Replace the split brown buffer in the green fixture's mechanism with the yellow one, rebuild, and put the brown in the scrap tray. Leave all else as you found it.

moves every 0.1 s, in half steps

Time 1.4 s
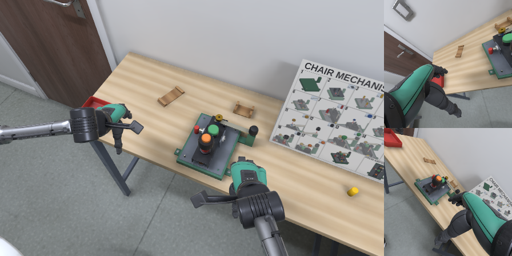C557 R526661309500600500508500600096t515488623i521606624m504606625r487607622l472604602e528583206 L449665353499600500492500400096t515512623i521394624m504394625r487393622l472396602e363633320

hold
R500496500 L500494500
R499484498e512502492 L499484498e506508493
R499470498e519496489 L501470497e509506487
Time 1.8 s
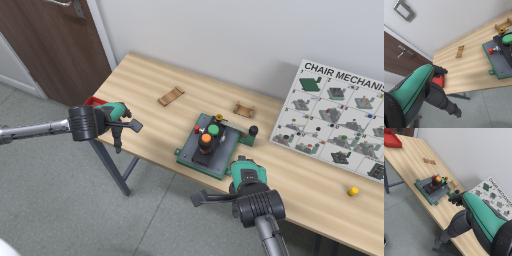C557 R526659309500600500508500600096t515488623i521606624m504606625r487607622l472604602e529583205 L449663353499600500492500400096t515512623i521394624m504394625r487393622l472396602e364634320

R501456497502500499500e521482488 L501456497502500499500e510492484
R501450497e518476492 L499450498e510482484
R499446498e516474492 L499446498e510478484
R500450500e515472495 L500452500e511476486
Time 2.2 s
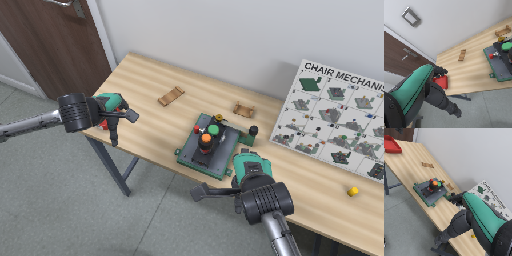C557 R526648308500600500508500600096t515488623i521606624m504606625r487607622l472604602e533579203 L449652353500600501492501400096t515512623i521394624m504394625r487393622l472396602e366630317

R501456502e514468498 L501456502e508472485
R500458500e513464499 L498460501e507470486
R498458501e511464499 L500458500e507470486
R500460500e509466500 L500462500e508472488
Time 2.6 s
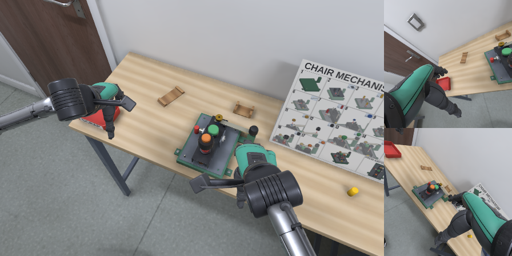C557 R526639308500600500508500600096t515488623i521606624m504606625r487607622l472604602e535572202 L449643353500600501492501400096t515512623i521394624m504394625r487393622l472396602e367624314

R500462500e509468500 L500462500e508472488
R500460500e508466498 L500460500e506472489
R500460500e509466500 L500460500e508472488
R500460500e509466500 L500462500e508472488
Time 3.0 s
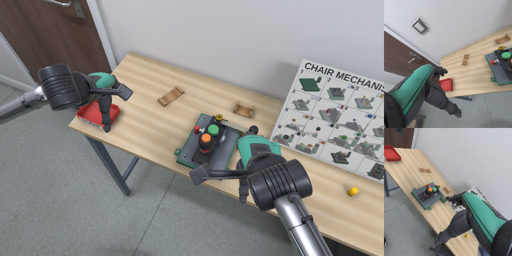C557 R526631308500600500508500600096t515488623i521606624m504606625r487607622l472604602e537565202 L449634353500600500492500400096t515512623i521394624m504394625r487393622l472396602e369618312

R500460500e509464500 L500462500e508472488
R498458501e507462501 L500460500e509474487
R500462500e508462503 L498462501e511478486
R500470500e509462505 L500472500498500501500e510482484
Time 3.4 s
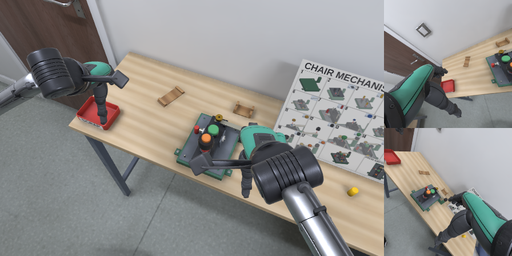C557 R526623308500600500508500600096t515488623i521606624m504606625r487607622l472604602e539558202 L449626353500600500492500400096t515512623i521394624m504394625r487393622l472396602e371613309

R500484500e506476504 L500484500e511496486
Le509508491
R500502500498500501500
hold
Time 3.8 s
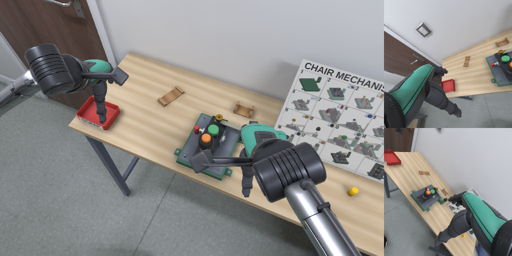C557 R526622308500600499508501600096t515488623i521606624m504606625r487607622l472604602e540555203 L449626353499600500492500400096t515512623i521394624m504394625r487393622l472396602e372613307

hold
hold
hold
Li498500500m500512501r500507501l500501501
Li496500500m500543488r500533498l502518507
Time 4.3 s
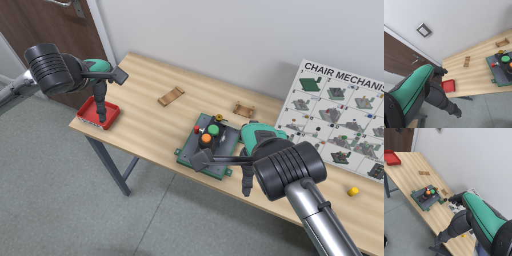C557 R526622308500600499508501600096t515488623i521606624m504606625r487607622l472604602e540555203 L449625353499600500492500400096t515512623i521394624m504396626r488395622l472396602e373613307

Li495500500m501558464r502561474l505549500
Lm502543455r502554453l507562474
Li498500500m502519466r504529452l505542454
Lr502507474l503514462
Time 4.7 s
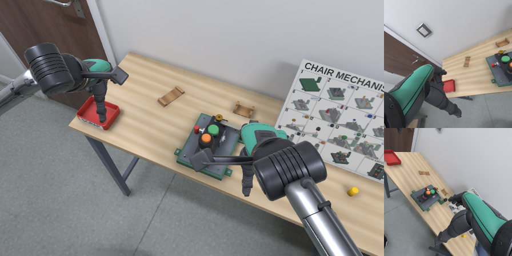C557 R526622309500600499508501600096t515488623i521606624m504606625r487607622l472604602e540555203 L449625353499600500492500400072t515512623i516396624m506455582r490459578l478461580e373613307

Lm500502493r500501492l501500481
Lm500500496r500500495l501500493
Rm500499500 Lm500500497
Ri498500500m500488501r500494501l500499500
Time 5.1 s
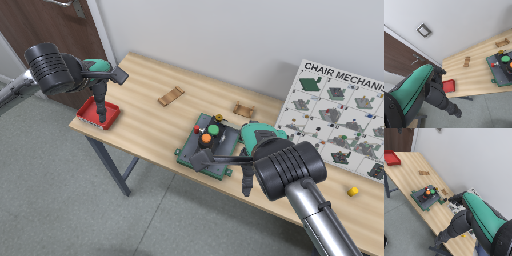C557 R526622309500600499508501600096t515488623i521606624m504606625r487607622l472604602e540555203 L449625353499600500492500400072t515512623i515394624m506456575r490460568l479461560e373613307

Ri496500500m500457488r500467498l502482507
Ri495500500m502442464r502439474l505451500 Lr500500499
Rm502457455r502445453l507438474
Ri498500500m502481466r504471452l505457454
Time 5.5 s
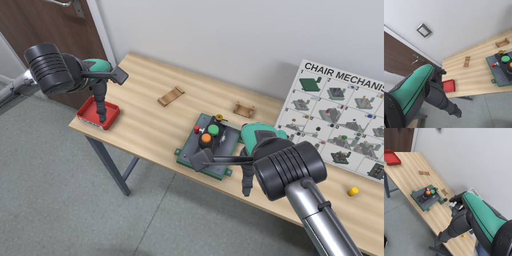C557 R526622309500600499508501600073t515488623i516605624m505548593r489546597l475553601e540555203 L449625353499600500492500400072t515512623i515394624m506457574r490460566l479461560e373613307

Rr502493474l503486462
Rm500498493r500499492l501500481
Rm500500495r500500495l501501493
Rm500500497r500501495 B501499498
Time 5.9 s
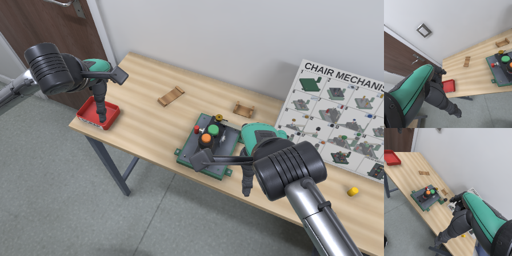C557 R526622309500600499508501600072t515488623i515605624m506543575r490540570l479539561e540555203 L449625353499600500492500400072t515512623i515394624m506457574r490460566l479461560e373613307

Rr500500498 B506496493
Rr500500499 B514490484
B522485475
B528480467
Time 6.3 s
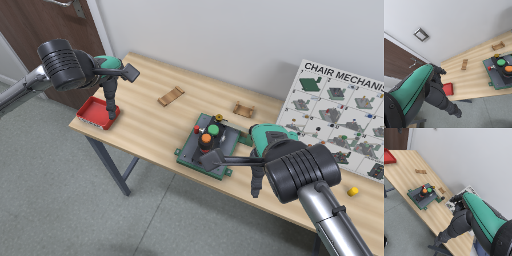C557 R532621308500600500512500599072t515488623i515606624m506543574r490540567l479539560e542555203 L457625356500600500488500401072t515512623i515394624m506457574r490460566l479461560e380613314

B533476461
B537472456
B540471453
B540470452
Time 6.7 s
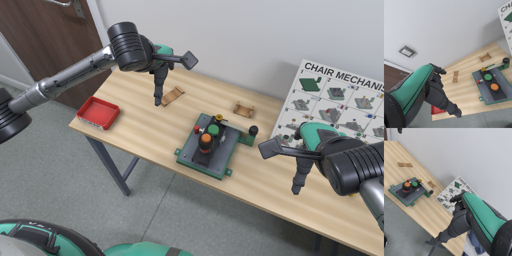C557 R555622309500600499525501597072t515488623i515606624m506543574r490540567l479539560e550555202 L486625365499600500476500403072t515512623i515394624m506457574r490460566l479461560e403613332

B539471453
B537473457
B533476462
B527480468
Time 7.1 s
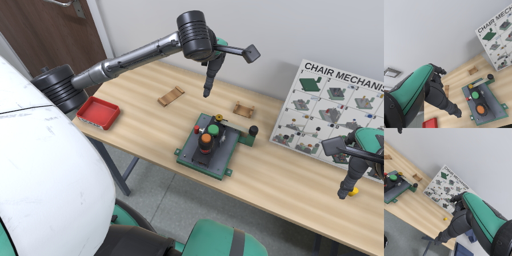C557 R577622306499600499537501593072t515488623i515606624m506543574r490540567l479539560e559555201 L515626371499600500464499407072t515512623i515394624m506457574r490460566l479461560e429613348

B521485475
B513491484
hold
hold
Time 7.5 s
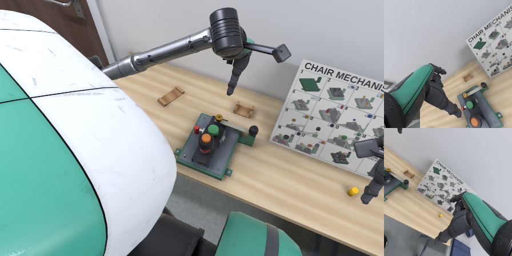C557 R585622304499600499541501591072t515488623i515606624m506543574r490540567l479539560e562555199 L528626372499600500459499409072t515512623i515394624m506457574r490460566l479461560e439613354

hold
hold
hold
hold
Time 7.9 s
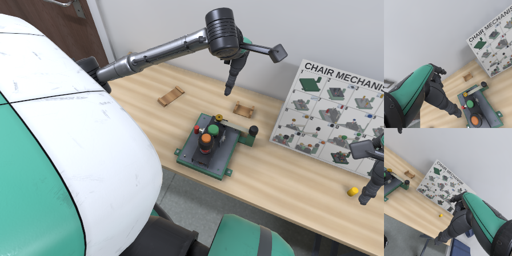C557 R584621303500600500541500591072t515488623i515606624m506543574r490540567l479539560e561555199 L526625371499600500459500409072t515512623i515394624m506457574r490460566l479461560e439613353

hold
hold
hold
hold
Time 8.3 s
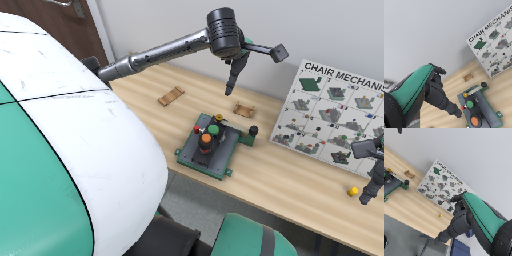C557 R584622303500600500541501591072t515488623i515606624m506543574r490540567l479539560e562555199 L526625371499600500459500409072t515512623i515394624m506457574r490460566l479461560e439613353

hold
E509510
E532535
E558564
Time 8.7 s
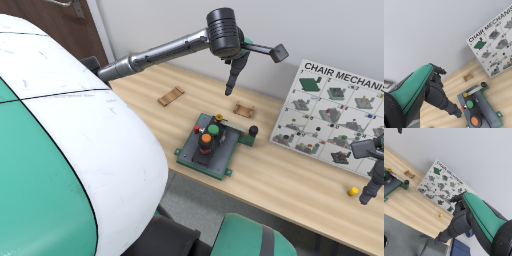C557 R584622303500600500541501591072t515488623i515606624m506543574r490540567l479539560e562555199 L526625371499600500459500409072t515512623i515394624m506457574r490460566l479461560e439613353

E576583
E572579
E550555
hold
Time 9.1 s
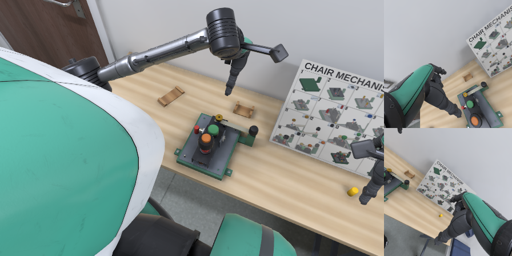C557 R584622303500600500541501591072t515488623i515606624m506543574r490540567l479539560e562555199 L526625371499600500459500409072t515512623i515394624m506457574r490460566l479461560e439613353

hold
hold
hold
hold
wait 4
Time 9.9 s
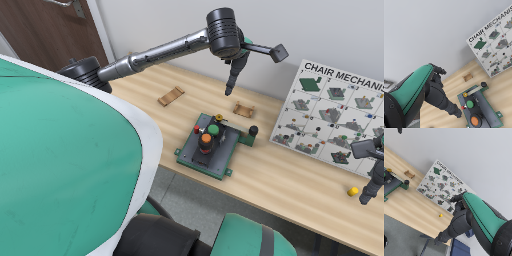C557 R584622303500600500541501591072t515488623i515606624m506543574r490540567l479539560e562555199 L526625371499600500459500409072t515512623i515394624m506457574r490460566l479461560e439613353

L486510504500504500500t500495501i500505501e478498510
L473522508500510500500t500489502i500510502e453498518
L452538515500518500500t500489501i500512501e427514517
L434552518500524500500t500487500i500513500e407530508
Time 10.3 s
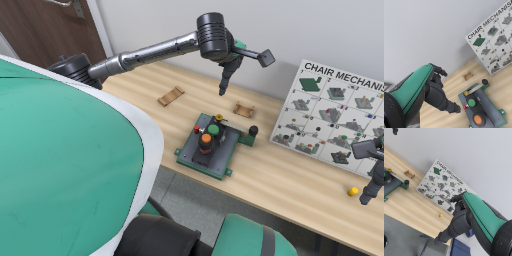C557 R584622303500600500541501591072t515488623i515606624m506543574r490540567l479539560e562555199 L521630373499600500453500412057t515503625i515404626m506457574r490460566l479461560e431614356

L418566523499530498500t500490500i500511500
L412572524499532498500t500489500i500512500e378544486
L408576524498534501500t500488500i500512500
L408576525498534501500t500489500i500512500
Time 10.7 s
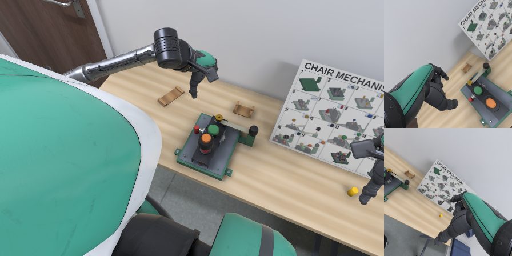C557 R584622303500600500541501591072t515488623i515606624m506543574r490540567l479539560e562555199 L503645377500600500434500425035t515489625i515420625m506457574r490460566l479461560e406622354

L408574525500534500500t500490500i500505500
L410576525500534500500t500502500
L408576525499534498500t500490498i501513497m500500499r500499499l500499499
L410574525499534498500t500499500i500502500m500499500r500499500l500499500
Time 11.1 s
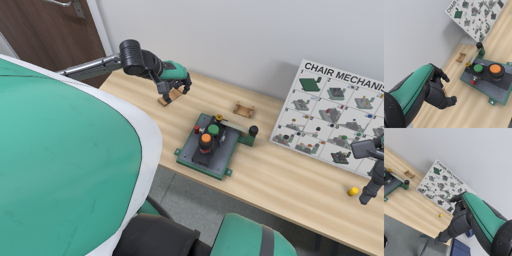C557 R584622303500600500541501591072t515488623i515606624m506543574r490540567l479539560e562555199 L485660383500600500417500444024t515482624i516428625m506457574r490460566l479461559e383622347

L417568524500532500500t500491499i500508499m500500499
L426560522500528500500t500501500i499495501m500500501l500500501
L446546515500520500500t500501500
L463532510500512500500
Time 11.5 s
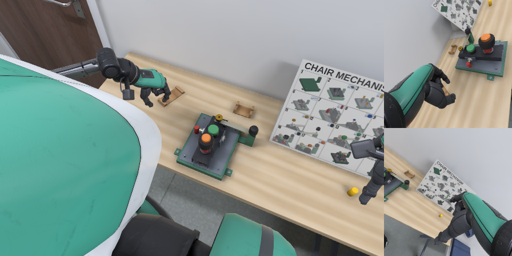C557 R584622303500600500541501591072t515488623i515606624m506543574r490540567l479539560e562555199 L469673387500600500408500462019t515477624i515430625m506456574r490459566l479460560e371618342

L481516506500506500500
Lr500501500
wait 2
R500500500
R498504501
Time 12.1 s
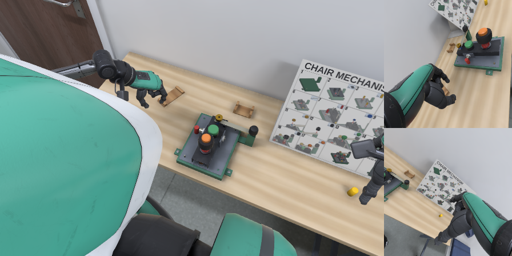C557 R584622303500600500541501591072t515488623i515606624m506543574r490540567l479539560e562555199 L467675388500600500407500464021t515479624i515428625m506456575r490460566l479461560e370617341

R497510503499502503500e511512504
R496516506496502506500e519522509
R494524511495504509500e527526516
R491532515493504510500e532534518
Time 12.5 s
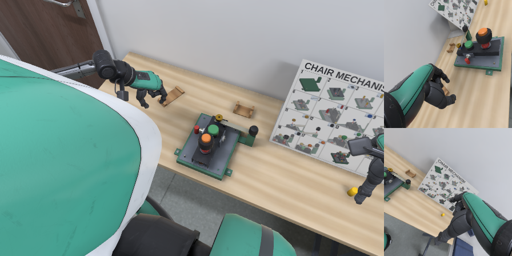C557 R583625305496600497543504590072t515488623i515606624m506543574r490540567l479539560e565558201 L467675388500600500407500464021t515479624i515428625m506456575r490460566l479461560e370617342

R488538518493504510500e537542523
R486544522491506510500e542550530
R481550526491508510500e543554538
R476554530489508509500e544562546
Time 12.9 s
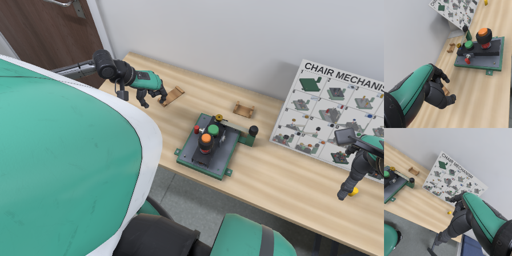C557 R580634309488599492546513588072t515488623i515606624m506543574r490540567l479539560e573568207 L467675388500600500407500464021t515479624i515428625m506456575r490460566l479461560e370617342

R472558535489508509500e542568551
R465560540488510508500
R459560545487512506500
R451558548486512504500
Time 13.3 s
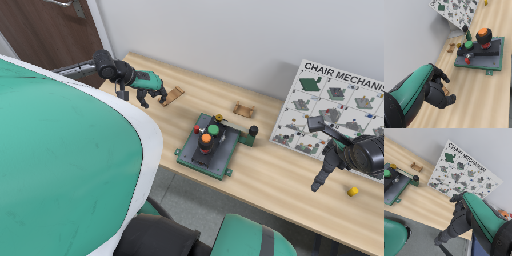C557 R573647317481597484551524583072t515488623i515606624m506543574r490540567l479539560e582583220 L467675388500600500407500464021t515479624i515428625m506456575r490460566l479461560e370617342

R444556551487510501500e522580584
R437552554490512498500e513574593
R432546559493512494500e503576595
R425542557495512494500e492574600
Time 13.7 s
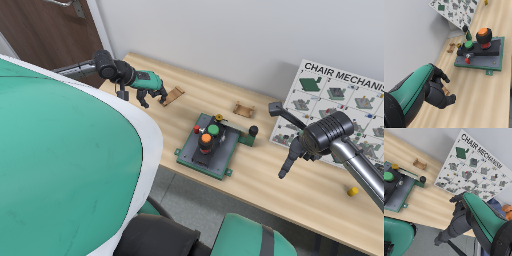C557 R560658328480596478557530576072t515488623i515606624m506543574r490540567l479539560e585600239 L467675388500600500407500464021t515479624i515428625m506456575r490460566l479461560e370617342

R422534556496512491500e483568599
R418524556500514489500e473560602
R414516553501514488500
R413510550505512487500
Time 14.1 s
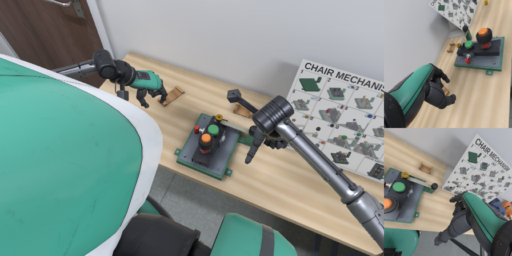C557 R543664340485596478567526570072t515488623i515606624m506543574r490540567l479539560e580613260 L467675388500600500407500464021t515479624i515428625m506456575r490460566l479461560e370617342

R413502545507512486500
R415496540510512487500
R420490536512512488500
R423486530513512490500
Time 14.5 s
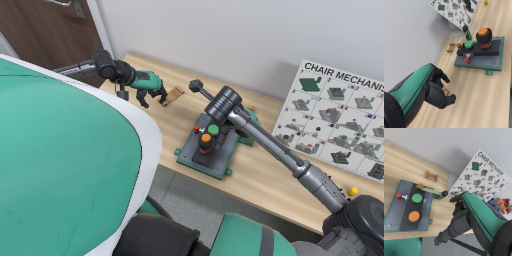C557 R526663349493599486575515565072t515488623i515606624m506543574r490540567l479539560e570620277 L467675388500600500407500464021t515479624i515428625m506456575r490460566l479461560e370617342

R429482523514510492500
R438482519512508492500
R447484515512508492500
R455484511511506495500
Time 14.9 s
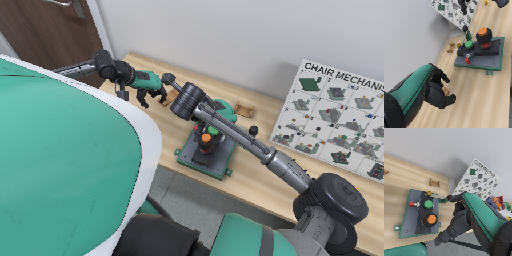C557 R513660354498600495579504561072t515488623i515606624m506543574r490540567l479539560e560623288 L467675388500600500407500464021t515479624i515428625m506456575r490460566l479461560e370617342

R466486506509504496500
R477490503505504498500
R488496503
hold
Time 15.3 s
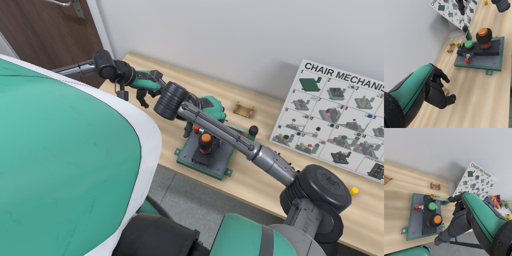C557 R507658355500600500581500558072t515488623i515606624m506543574r490540567l479539560e556624292 L467675388500600500407500464021t515479624i515428625m506456575r490460566l479461560e370617342

hold
hold
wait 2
R501512497t500505501i500495501
R505530498t500511502i500490502
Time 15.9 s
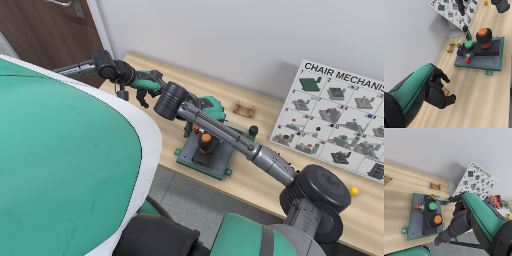C557 R507659355500600500581500559070t515489623i515604624m506543574r490540567l479539560e556624291 L467675388500600500407500464021t515479624i515428625m506456575r490460566l479461560e370617342

R509552496t500511501i500488501
R514568496t500513500i500487500
R514570496t500510500i500490500
R510562498t500505500r500500499
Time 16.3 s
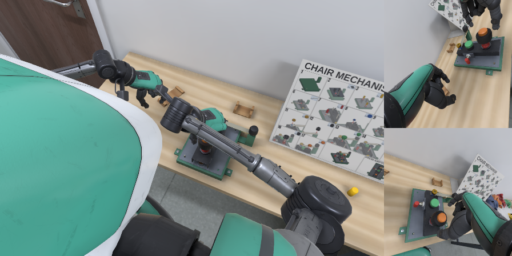C557 R510671354500600499581500559046t515505625i515588625m506543574r490540567l479539560e557628287 L467675388500600500407500464021t515479624i515428625m506456575r490460566l479461560e370617342

R504548498t501523498i501477498m500500497r500500497l500500498
R501536497t500503500i500497500m501500500r500500499l500499500
R500520500t499498500i499505500m500500501r500500501l500500501e502500499
Rt499492500i499511500l500500501
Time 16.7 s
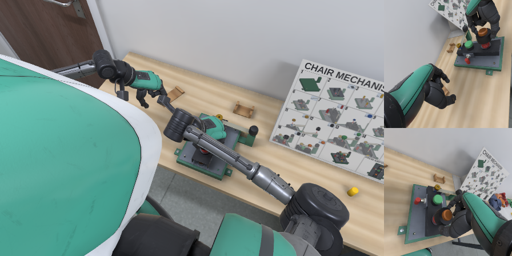C557 R510679354500600500581500559036t515512625i515581626m506543574r490540565l479539559e556630285 L467675388500600500407500464021t515479624i515428625m506456575r490460566l479461560e370617342

Rt500496500i500505500
Ri500501500
hold
Ri500499500
Rt500504500i500495500
hold
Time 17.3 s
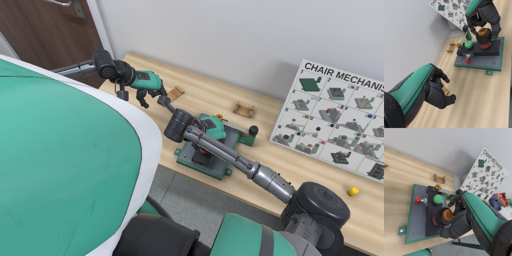C557 R510679354500600500581500559041t515508625i515584625m506543575r490540566l479539560e556630285 L467675388500600500407500464021t515479624i515428625m506456575r490460566l479461560e370617342

Ri500495500
Rt500503500i500495500
Rt500503500i500495500
Rt500503500i500495500
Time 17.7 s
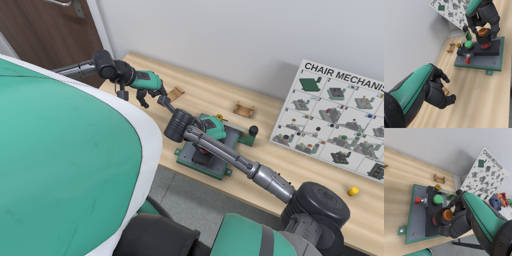C557 R510679354500600500581500559033t515513625i515578625m506543575r490540566l479539560e556630285 L467675388500600500407500464021t515479624i515428625m506456575r490460566l479461560e370617342

Rt500504500i500495500
Rt500504500i500495500
Rt500501500i500498500
Rt501507499i501492499m500500498r500501498l500500499
Rt501514498i502486497m500500497r500500497l501500497
Rt501518497i502482496m500500497r500500497
Rm500500497r500500497l501501497
Rt501518497i502482496m500500497r500500497
